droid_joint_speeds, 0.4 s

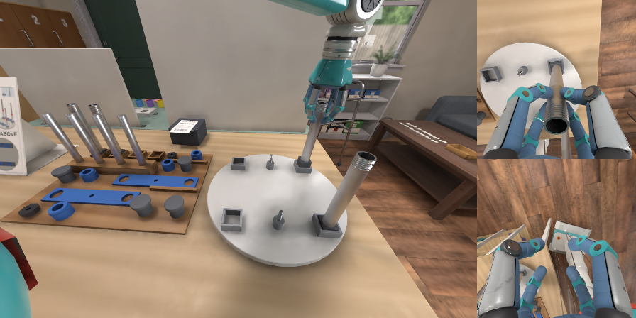R joints 92 108 -80 131 -69 88 71, 300 -401 1141, 0 0 -100, -87 49 0, 46, tips 0 -30 123, 30 0 123, 0 30 123, -30 0 123. L joints 87 16 -83 40 -84 81 16, 588 82 975, -1 0 -100, 91 -42 -1, 18, tips 0 16 122, 16 0 122, 0 -16 122, -16 0 122. Torso joints 519. Base. Head 32 36. Camera 151 46 1129, 69 43 -59, 53 -85 0

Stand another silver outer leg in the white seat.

[0.00, 0.00, 0.00, 0.00, 0.00, 0.00, 0.00, 0.63, 0.000, 0.000, 0.000, 0.000, 0.000, 0.000, 0.000, 0.000, 0.000, 0.000, 0.000, 0.000, -0.03, -0.02, -0.01, -0.02, -0.01, -0.04, -0.01, 0.97, 0.000, 0.000, 0.000, 0.000, 0.000, 0.000, 0.000, 0.000, 0.000, 0.000, 0.000, 0.000, 0.000, 0.000, 0.000, 0.000, 0.00, 0.00]
